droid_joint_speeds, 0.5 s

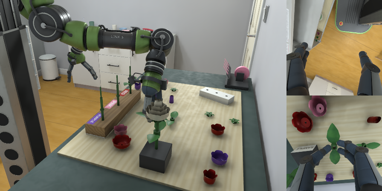R joints 0 12 74 -37 -101 -71, 509 -289 930, 0 0 -100, 38 93 0, 14, tips 0 -16 145, 12 15 147, -12 15 147. L joints -1 -39 108 0 -100 1, 141 220 868, 15 0 -99, -99 0 -15, 126, tips 0 75 145, 12 -74 147, -12 -74 147. Torso joints 831. Base. Camera 489 -948 1308, -1 91 -42, 100 1 0

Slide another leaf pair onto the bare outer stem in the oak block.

[-0.05, -0.34, 0.70, -0.06, 0.14, -0.74, 1.00, 0.000, 0.000, 0.000, 0.000, 0.000, 0.000, 0.000, 0.000, 0.000, 0.00, 0.00, 0.00, 0.00, 0.00, 0.00, 0.00, 0.000, 0.000, 0.000, 0.000, 0.000, 0.000, 0.000, 0.000, 0.000, 0.000, 0.000, 0.000, 0.000]
